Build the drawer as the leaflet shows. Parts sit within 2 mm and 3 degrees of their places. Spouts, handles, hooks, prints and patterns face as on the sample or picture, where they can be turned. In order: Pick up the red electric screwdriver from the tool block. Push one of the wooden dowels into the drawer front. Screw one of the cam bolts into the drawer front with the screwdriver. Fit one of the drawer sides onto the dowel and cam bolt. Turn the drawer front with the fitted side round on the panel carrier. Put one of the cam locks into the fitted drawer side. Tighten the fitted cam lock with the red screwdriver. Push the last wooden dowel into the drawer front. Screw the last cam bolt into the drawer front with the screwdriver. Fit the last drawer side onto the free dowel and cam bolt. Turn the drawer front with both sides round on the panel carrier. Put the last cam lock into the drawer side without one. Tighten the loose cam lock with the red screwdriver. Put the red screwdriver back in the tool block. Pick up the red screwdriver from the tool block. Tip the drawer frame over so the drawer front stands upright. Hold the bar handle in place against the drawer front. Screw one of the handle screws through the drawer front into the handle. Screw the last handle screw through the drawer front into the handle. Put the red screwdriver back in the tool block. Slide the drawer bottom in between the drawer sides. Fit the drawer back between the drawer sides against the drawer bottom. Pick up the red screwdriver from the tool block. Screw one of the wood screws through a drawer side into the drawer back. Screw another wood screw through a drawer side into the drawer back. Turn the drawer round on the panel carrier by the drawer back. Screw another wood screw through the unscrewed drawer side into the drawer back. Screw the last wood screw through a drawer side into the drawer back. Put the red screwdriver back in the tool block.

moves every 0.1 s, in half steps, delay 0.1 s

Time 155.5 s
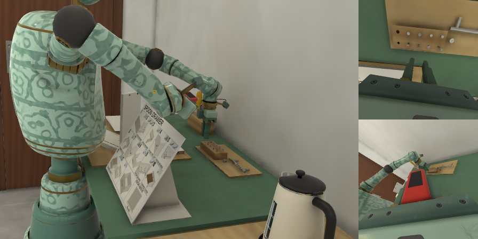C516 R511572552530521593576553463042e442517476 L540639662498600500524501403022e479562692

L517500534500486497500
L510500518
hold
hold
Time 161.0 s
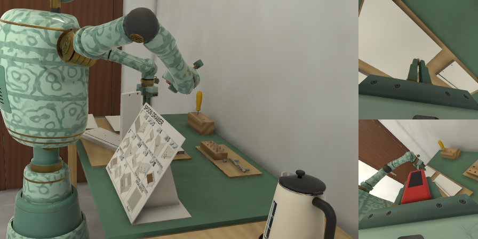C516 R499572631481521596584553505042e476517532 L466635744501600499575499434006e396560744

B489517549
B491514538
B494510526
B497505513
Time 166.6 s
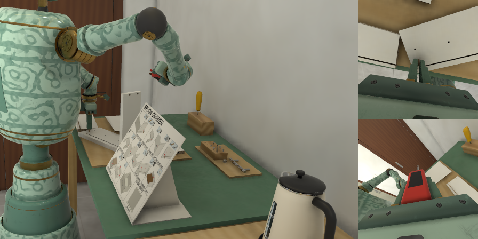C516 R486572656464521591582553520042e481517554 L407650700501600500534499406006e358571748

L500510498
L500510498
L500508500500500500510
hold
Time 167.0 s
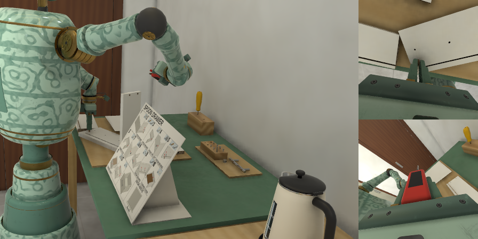C516 R486572656464521591582553520042e481517554 L407651700501600500534500406006e358571748

hold
L498500498
hold
hold
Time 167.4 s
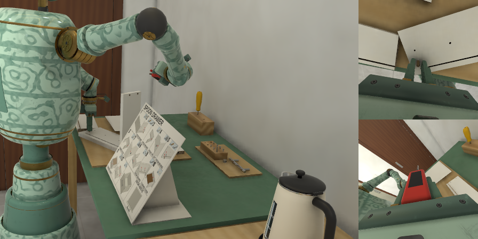C516 R486572656464521591582553520042e481517554 L407652700501600500534500406016e358572748

L500498500
L500488500
L500478500
L498478500
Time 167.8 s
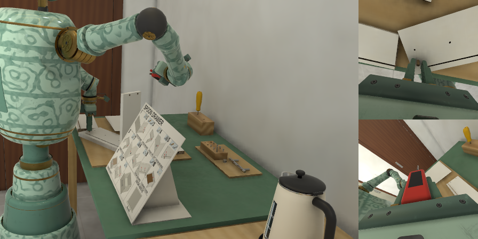C516 R486572656464521591582553520042e481517554 L407651700501600500534499406016e358571748

L498484500
L500492500
hold
L500498500
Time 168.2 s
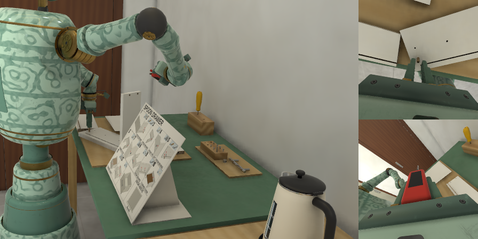C516 R486572656464521591582553520042e481517554 L407647700501600500534500406016e358569749

L498498500500500500484
hold
hold
hold
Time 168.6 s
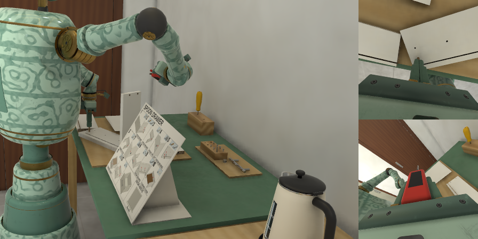C516 R486572656464521591582553520042e481517554 L407647700501600500534500406000e358569749

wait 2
L500502500
L500506500
L500508498
L498510498
L498512498
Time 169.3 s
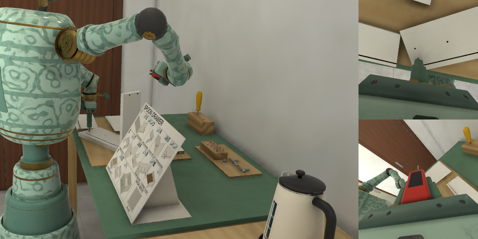C516 R486572656464521591582553520042e481517554 L407648700501600500534500406000e358570749

L498516500
L498520500
L498520500
L498522500
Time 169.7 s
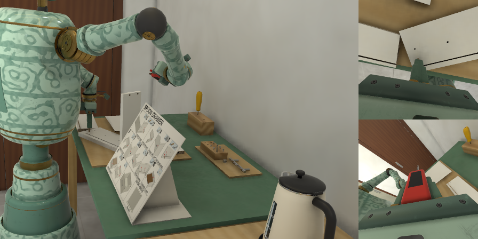C516 R486572655464521591582553520042e481517554 L407649700501600500534500406000e358570748

L498524500
L498526500
hold
hold
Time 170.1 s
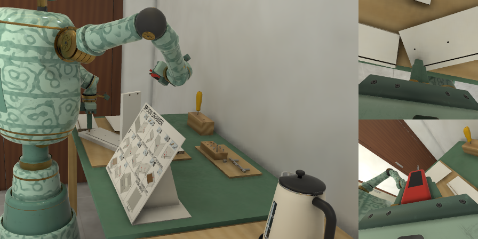C516 R485572655464521591582553520042e481517554 L407649700501600500534500406000e358571748

L498508500
L498490500
L498468498
L499450494
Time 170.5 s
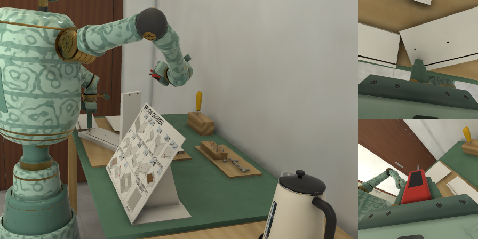C516 R486573656464521591582553520042e481517554 L407648700501600500534500406000e358570748

L499454492
L499466492
L499482494
hold
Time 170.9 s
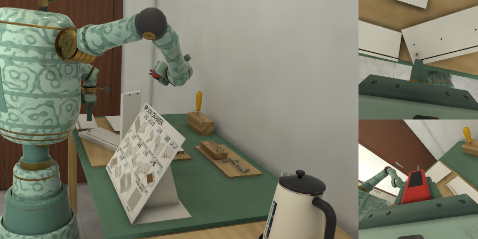C516 R486572656464521591582553520042e481517554 L407639699501600500534500406000e360564750

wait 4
L498500500
hold
hold
L498500500
hold
B500501501
B503506511
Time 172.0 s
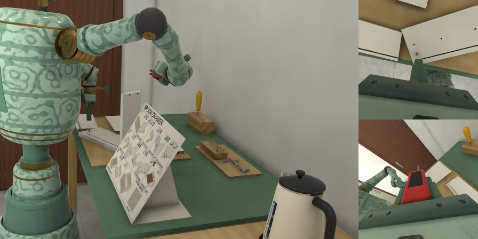C516 R486572656464521591582553520042e481517554 L407639699501600500534500406000e360564750

B508517528
L498502504498500498500 B513528545
L496502508498500498500 B517535556
B517537559
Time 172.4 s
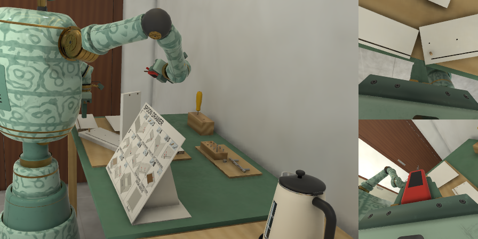C516 R478572680454521586579553530042e485517578 L394639714501600500545499411000e341564759

B515534554
B512525541
B507513522
hold
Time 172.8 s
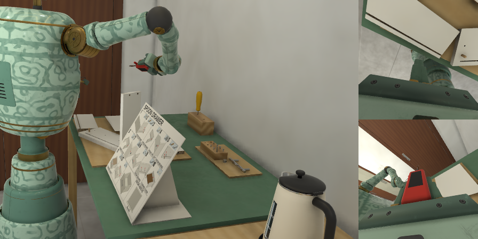C516 R465572706443521580575553539042e485517605 L378639728502600499556498417000e320564766

hold
hold
hold
hold
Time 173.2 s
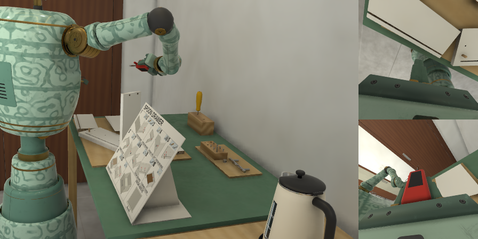C516 R466572704444521580575553539042e485517604 L379639727501600500556499417000e321564766

hold
hold
E498500
E486499
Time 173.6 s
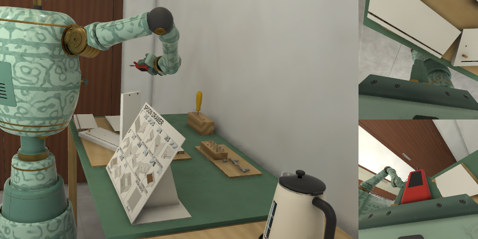C516 R466572705443521580575553539042e485517604 L379639728501600500556499417000e320564766

E464497
E436494
E407492
E380490
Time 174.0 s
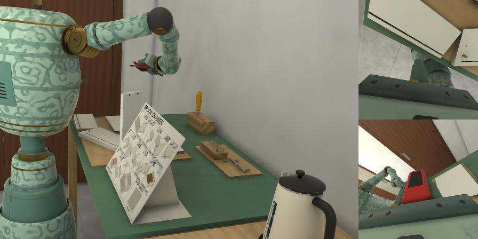C516 R466572705443521580575553539042e485517604 L379639728501600500556499417000e320564766

E358488
E342487
E333486
E330486
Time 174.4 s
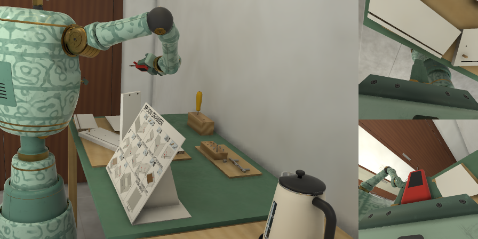C516 R466572705443521580575553539042e485517604 L379639728501600500556499417000e320564766

E334487
E345488
E363489
E386490
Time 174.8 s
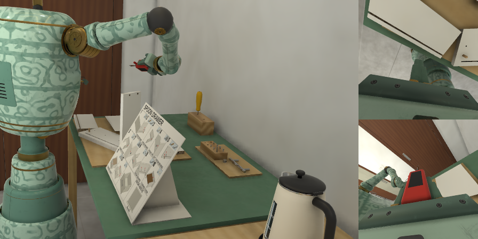C516 R466572705443521580575553539042e485517604 L379639728501600500556499417000e320564766

E413493
E444495
hold
hold
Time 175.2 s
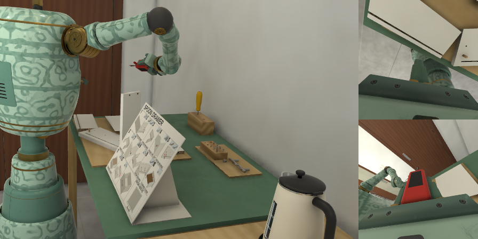C516 R466572705443521580575553539042e485517604 L379639728501600500556499417000e320564766

hold
hold
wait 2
R502498498
R511502492497496494500
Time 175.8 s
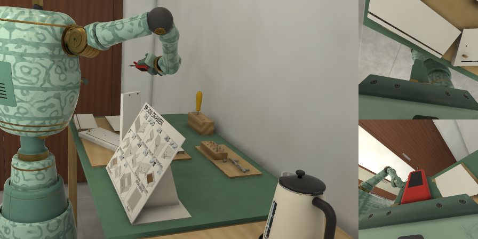C516 R466572705443521580575553539042e485517604 L379639728501600500556499417000e320564766

R524506482494494489500
R538510474489490483500
R548514468486488478500
R557520463484486474500e492462530
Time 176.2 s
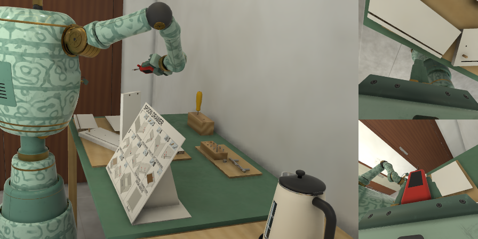C516 R474575700442534574578547541042e484511607 L379639728501600500556499417000e320564766

R564524458483484472500e493466531
R568526453481482471500
R569526451481482471500
R569526451483484470500
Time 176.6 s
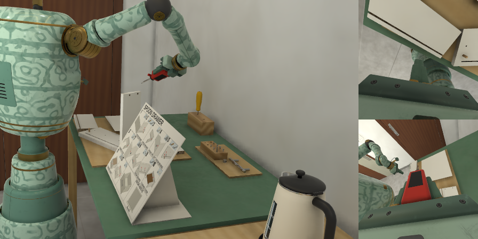C516 R488580690443555561582535545042e483506613 L379639728501600500556499417000e320564766

R571526448483484470500e500490528
R573528448481484471500e503492534
R573528450481484471500e505498532
R575528448481482471500e506504527
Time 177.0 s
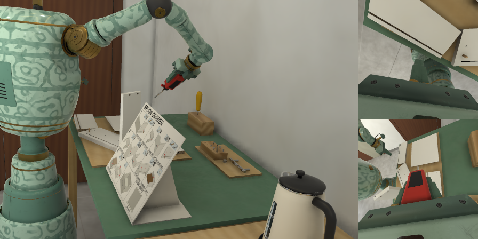C516 R502586681449571548583525550042e483505617 L379639728502600500556499417000e320564766

R575526448481482471500e508508527
R577526447481482471500e508510527
R577526447483484470500e508510525
R577524447483484470500
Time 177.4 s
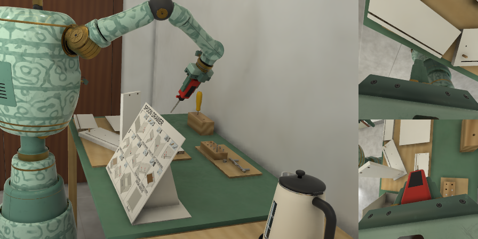C516 R518592670461586531580515558042e485506623 L379639728501600500556499417000e320564766

R577522447481482469500
R575520450481482469500
R575520450481482471500
R575518452483484470500
